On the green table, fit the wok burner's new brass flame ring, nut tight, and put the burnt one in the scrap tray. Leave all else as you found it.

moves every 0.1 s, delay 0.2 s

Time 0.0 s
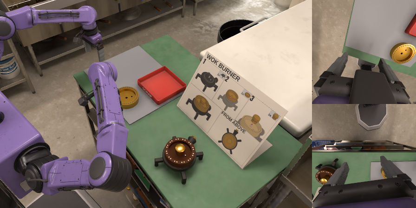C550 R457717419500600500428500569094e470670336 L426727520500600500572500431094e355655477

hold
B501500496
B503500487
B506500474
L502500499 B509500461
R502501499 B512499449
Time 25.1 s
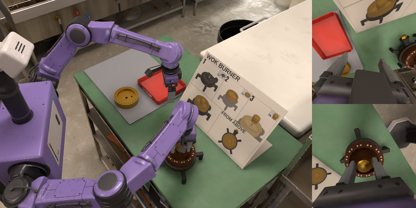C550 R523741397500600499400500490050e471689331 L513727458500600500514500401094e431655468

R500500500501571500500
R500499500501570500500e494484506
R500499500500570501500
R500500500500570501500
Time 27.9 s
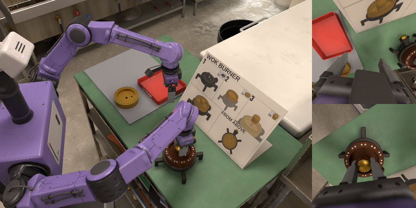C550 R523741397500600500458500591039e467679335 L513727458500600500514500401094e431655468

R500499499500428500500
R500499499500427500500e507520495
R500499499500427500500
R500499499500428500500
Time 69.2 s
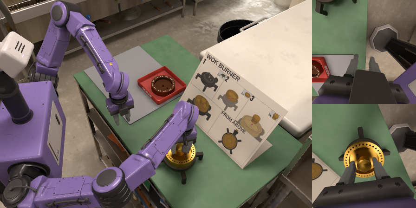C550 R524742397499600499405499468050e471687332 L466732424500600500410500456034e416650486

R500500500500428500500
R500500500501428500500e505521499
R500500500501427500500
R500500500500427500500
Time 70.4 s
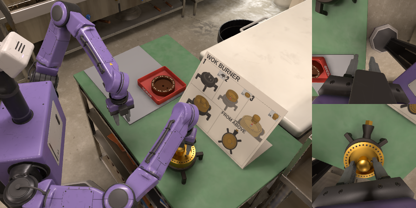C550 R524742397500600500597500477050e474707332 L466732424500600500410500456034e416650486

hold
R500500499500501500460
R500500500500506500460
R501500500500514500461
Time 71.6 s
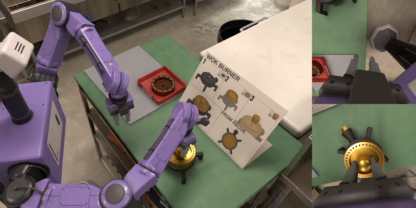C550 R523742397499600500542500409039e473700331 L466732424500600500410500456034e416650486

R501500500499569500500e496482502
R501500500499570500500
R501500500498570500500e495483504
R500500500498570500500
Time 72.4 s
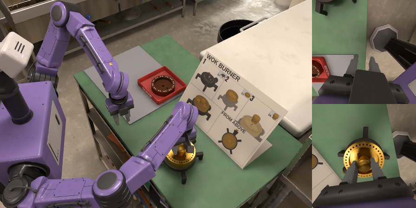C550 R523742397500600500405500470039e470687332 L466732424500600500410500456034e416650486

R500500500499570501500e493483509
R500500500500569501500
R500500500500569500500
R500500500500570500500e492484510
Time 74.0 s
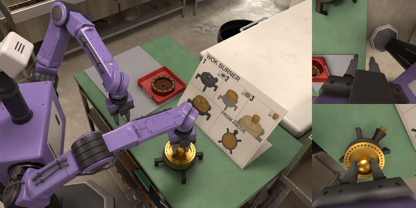C550 R523742397500600501600500504039e457665349 L466732424500600500410500456034e416650486

hold
hold
hold
R500500499500502500540
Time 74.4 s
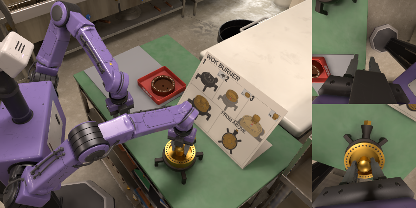C550 R524742397500600500594500466039e455664355 L466732424500600500410500456034e416650486

R500500499500502500540
R500500499500502500540
R500500500500501500515
hold
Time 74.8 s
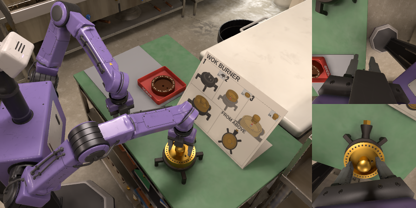C550 R524742397500600500594500465079e455664355 L466732424500600500410500456034e416650486

hold
R500498500
R500488500500495500500
R498476499500488500500
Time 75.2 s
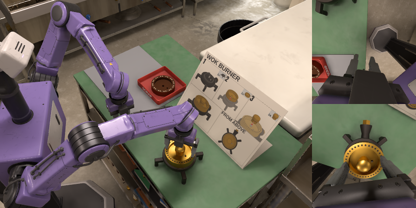C550 R524742397500600500593500464094e455664355 L466732424500600500410500456034e416650486

R490463496500481500500
R482457491500477500500
R476461488500479500500
R476470488500483500500
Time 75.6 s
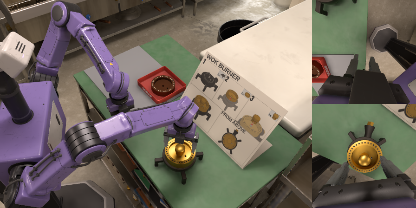C550 R522734396500600500598500479094e453661353 L466732424500600500410500456034e416650486

R483483492500490501500
R492492496
hold
hold
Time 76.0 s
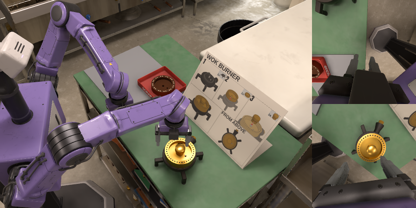C550 R515724393501600500600499497094e446653347 L466732424500600500410500456034e416650486

hold
hold
hold
hold
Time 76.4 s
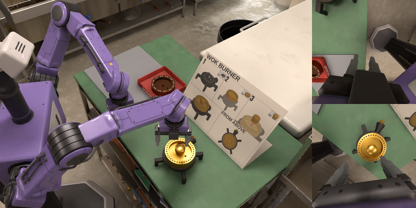C550 R515723392500600500600500498094e446653346 L466732424500600500410500456034e416650486

hold
hold
hold
hold
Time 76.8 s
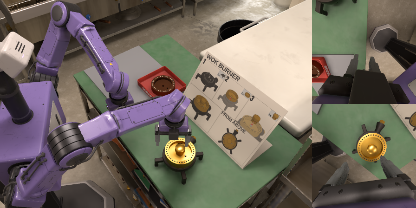C550 R515723392500600500600500498094e446653346 L466732424500600500410500456034e416650486

hold
hold
hold
hold
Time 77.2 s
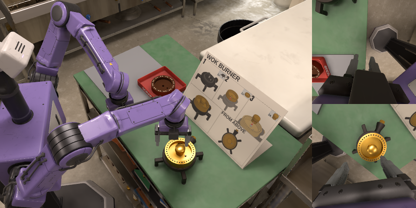C550 R515723392500600500600500498094e446653346 L466732424500600500410500456034e416650486

done
